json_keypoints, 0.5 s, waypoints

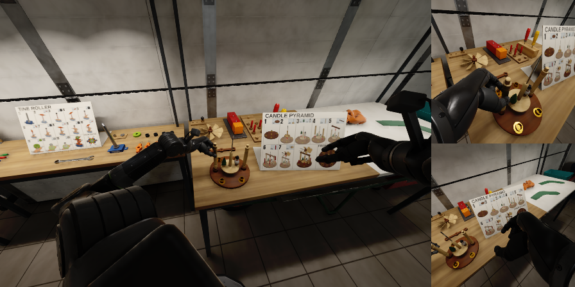R 461 48 334, 0 64 -77, 100 -1 0, 21, tips 15 21 124, 15 72 126, 6 44 75, -10 40 66, -21 39 59. L 400 405 143, 42 -52 -74, -81 -59 -3, 3, tips 16 -36 124, 16 -62 125, 6 -45 63, -10 -43 56, -22 -41 51. Base. Head 44 39. Camera 58 62 603, 55 54 -64, 70 -72 -1
{"right": {"points": [460.5, -29.3, 426.3, 440.3, 47.8, 334.2, 481.8, 47.5, 334.2], "thumb": [15.0, 21.1, 124.2], "index": [15.5, 71.5, 125.7], "middle": [6.3, 43.5, 74.6], "ring": [-9.7, 40.1, 66.5], "little": [-21.4, 39.2, 59.2]}, "left": {"points": [350.3, 467.6, 231.8, 391.1, 397.9, 142.3, 409.6, 411.5, 143.1], "thumb": [16.3, -35.7, 123.7], "index": [15.6, -61.9, 125.1], "middle": [6.3, -45.3, 62.5], "ring": [-9.9, -43.2, 56.1], "little": [-21.7, -41.5, 50.8]}, "base": [0.0, 0.0, 0.000], "head": [0.769, 0.680]}

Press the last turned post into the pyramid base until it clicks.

{"right": {"points": [460.5, -29.2, 426.3, 440.1, 47.8, 334.2, 482.0, 47.6, 334.2], "thumb": [14.9, 21.2, 124.2], "index": [15.3, 71.7, 125.7], "middle": [6.3, 43.8, 74.4], "ring": [-9.5, 40.3, 66.1], "little": [-21.2, 39.2, 59.1]}, "left": {"points": [350.0, 465.8, 231.2, 392.8, 398.8, 140.8, 408.9, 410.6, 141.9], "thumb": [20.7, -66.8, 108.6], "index": [21.8, -29.0, 108.2], "middle": [6.2, -44.6, 63.1], "ring": [-10.1, -43.0, 55.9], "little": [-21.3, -41.5, 50.7]}}
